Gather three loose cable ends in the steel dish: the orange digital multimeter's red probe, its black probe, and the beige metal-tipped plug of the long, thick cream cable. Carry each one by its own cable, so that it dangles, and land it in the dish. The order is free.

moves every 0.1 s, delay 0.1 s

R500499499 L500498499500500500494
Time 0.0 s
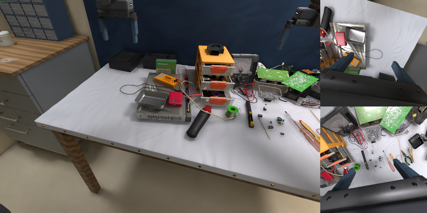C540 R621557392500600500596500471110e668521276 L459552403500600500404500529110e351515340

L503502500500504500500
L507507502500510500485
L511512504500515500500
L514514505500518500492
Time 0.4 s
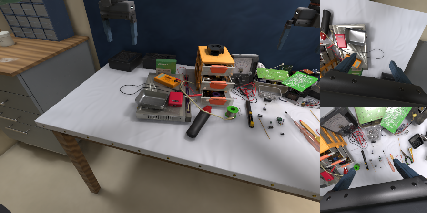C540 R621557392500600500596500471110e668521276 L461554404500600500407500537095e352516341

L515514505500519500500
L514514505500520500492e515503514
L514515505501520500500
L513515505501519500492
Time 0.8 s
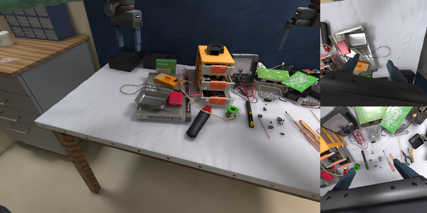C540 R621557392500600500596500471110e668521276 L467560406500600499421500562079e356518345

L514515505500519500500
L514514506500519500492
L514515506500520500500
L514516505500520500492e516507514
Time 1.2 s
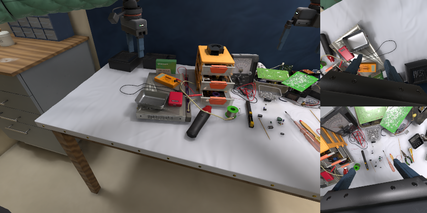C540 R621557392500600500596500471110e668521276 L473567409500600500441500581063e360520349

L514515505500519499500e516505513
R500498498 L514515505501519499491e516506513
L513516505501520500500e517508514
L514516505500520500492e517509514
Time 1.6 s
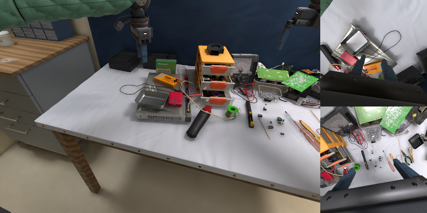C540 R621557392500600500596500471110e668521276 L478574412500600500466500594046e365522353

L514517506500519500500
L514518506500519500491
L514520505500520500500
L514523505500520500492
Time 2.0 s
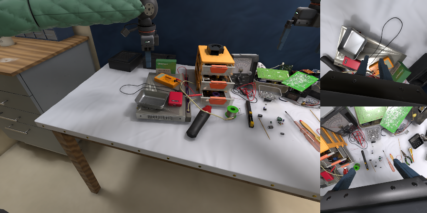C540 R621557392500600500596500471110e668521276 L484582414500600499494501600029e370525358

L514528506501519500500e518514514
L514535506501518499495e519515514
L513537505500517499500
L510536504500514500500
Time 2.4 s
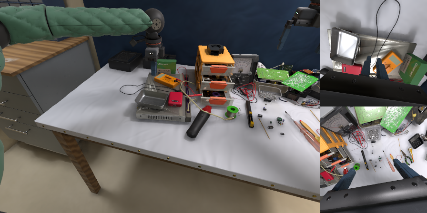C540 R621557392500600500596500471110e668521276 L490596417500600500521500598016e375530362

L506523503501508500500
L503509500
hold
L499498499500500500500
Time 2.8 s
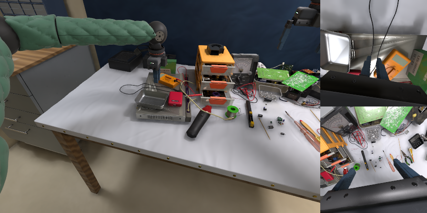C540 R621557392500600500596500471110e668521275 L492604418500600500531500595016e378535364

hold
hold
L502502501
L504508505
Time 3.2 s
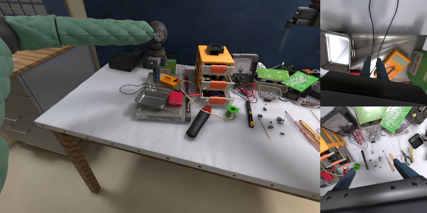C540 R621557392500600500596500471110e668521275 L492604418500600500531500595016e378535365

L505514507
L505517507e514507508
L503517504
L501514501
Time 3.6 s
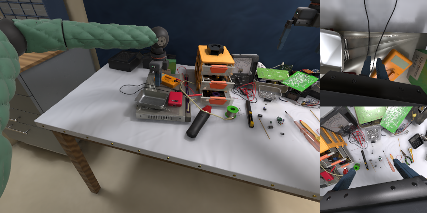C540 R621557392500600500596500471110e668521275 L494611421500600500531500595016e381537366

L500510499
hold
hold
L499498499500500500484
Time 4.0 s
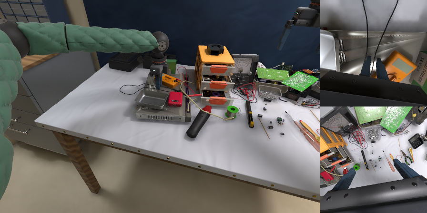C540 R621557392500600500596500471110e668521275 L495614421500600500531500595016e382539367

hold
hold
hold
hold
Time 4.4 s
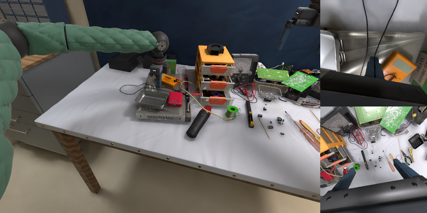C540 R621557392500600500596500471110e668521275 L494614421500600500531500595001e381539367

hold
hold
hold
L500498499
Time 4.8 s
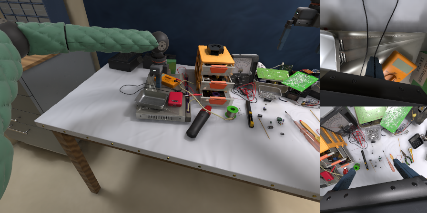C540 R621557392500600500596500471110e668521275 L494614421500600500531500595001e381539367

L500497498
hold
L499498499
hold
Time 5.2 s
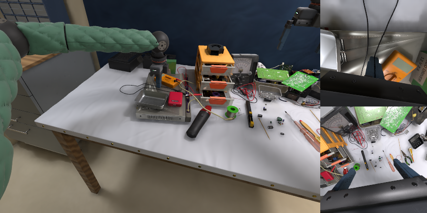C540 R621557392500600500596500471110e668521275 L495614421500600500531500595001e381539367

hold
hold
hold
L497497500
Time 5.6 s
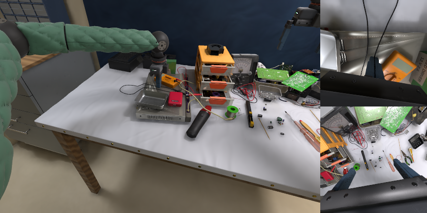C540 R621557392500600500596500471110e668521275 L494614421500600500531500595001e381539367

L494496501
L489494502
L485493503
L480489505
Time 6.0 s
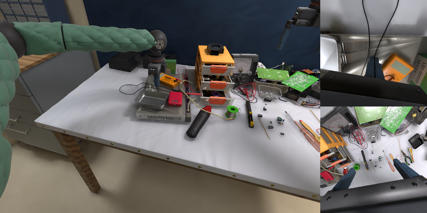C540 R621557392500600500596500471110e668521275 L491613422500600500531500595001e380539366

L477485505
L476478505e489494493
L476473504
L480466503
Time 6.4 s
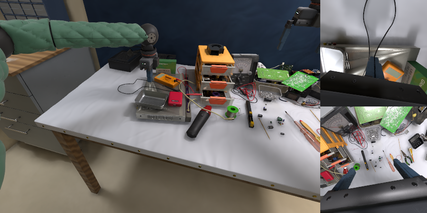C540 R621557392500600500596500471110e668521275 L482606425500600500531500595001e373537362

L483462501
L489456499e498486496
L493451496e501483497
L499449491e504482498
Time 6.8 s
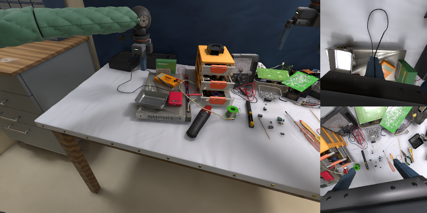C540 R621557392500600500596500471110e668521275 L476590425500600500531500595001e368532358

L503451486e505484499
L507453480e506484499
L509459475e506485499
L511467469e505488499
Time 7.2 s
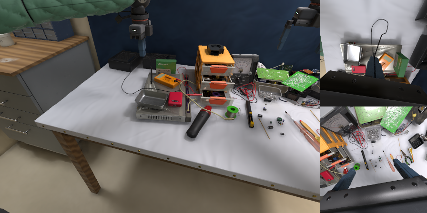C540 R621557392500600500596500471110e668521276 L478571419500600500531500595001e368524356

L513473463e504489499
L514480458e503493500
L514486457e503493500
L513492459e504495501
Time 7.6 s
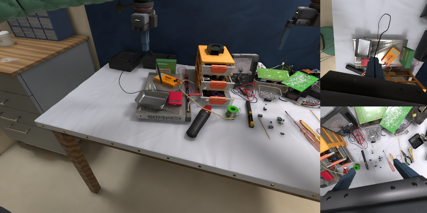C540 R621557392500600500596500471110e668521276 L483561404500600500531500595001e367519354

L512496463e504496501
L509498471
L507498476
L505498482
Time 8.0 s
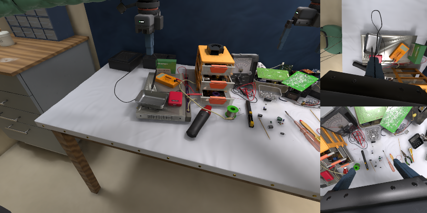C540 R621557392500600500596500471110e668521276 L487559390500600500531500595001e367516353

L504499488
L502499493
hold
hold
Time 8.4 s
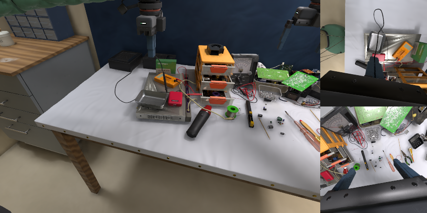C540 R621557392500600500596500471110e668521276 L489559386500600500531500595001e367516353

hold
hold
hold
hold
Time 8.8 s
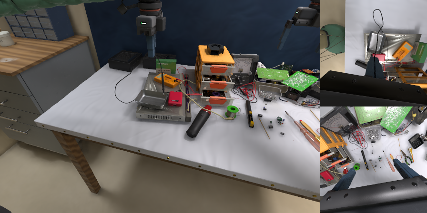C540 R621557392500600500596500471110e668521276 L489559386500600500531500595001e367516353

hold
hold
hold
hold
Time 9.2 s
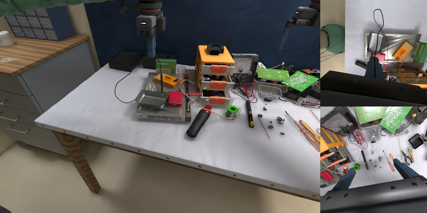C540 R621557392500600500596500471110e668521276 L489559386500600500531500595001e367516353

hold
hold
hold
hold
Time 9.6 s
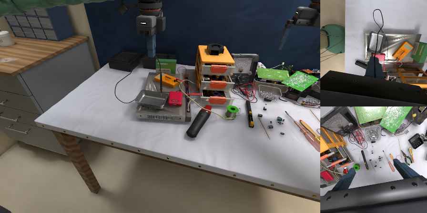C540 R621557392500600500596500471110e668521276 L489559386500600500531500595001e367516353

hold
L499508499
L499519499
L499527500e500511505
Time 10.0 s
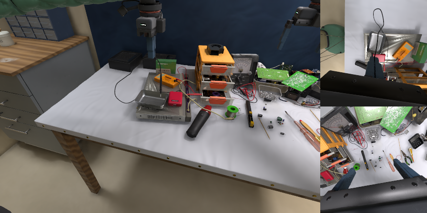C540 R621557392500600500596500471110e668521276 L489562386500600500531500595001e367516353

L497527500
L488523503
L478520506
L472518508
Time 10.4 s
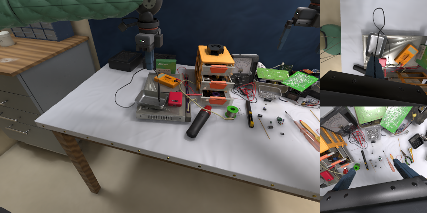C540 R621557392500600500596500471110e668521276 L485573387500600500531500595001e365521353

L472518508
L474520508e484513492
L475523508
L478525507
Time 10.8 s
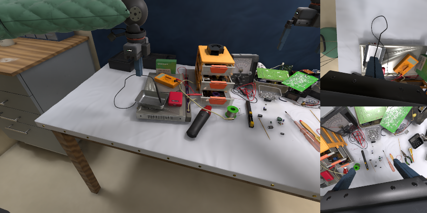C540 R621557392500600500596500471110e668521276 L474582391500600500531500595001e356527349

L481528506
L484529505
L487530504
L490528503e496512500
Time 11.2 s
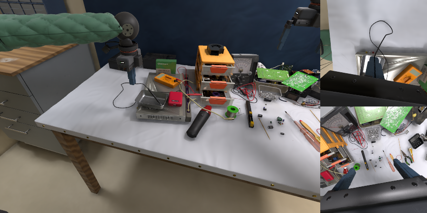C540 R621557392500600500596500471110e668521276 L467594394500600499531501595001e351534346

L492524502501500500525e499508501
L496514501
L499504499500500500500
hold
